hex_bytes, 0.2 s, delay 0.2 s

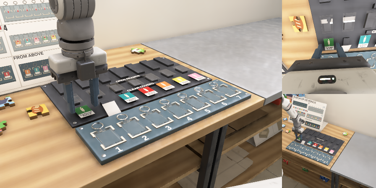R -126 295 498, 0 100 0, 81 0 58, 46. Camera 317, 1 47 88, 100 -2 0

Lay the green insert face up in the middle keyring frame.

803801829800800800960
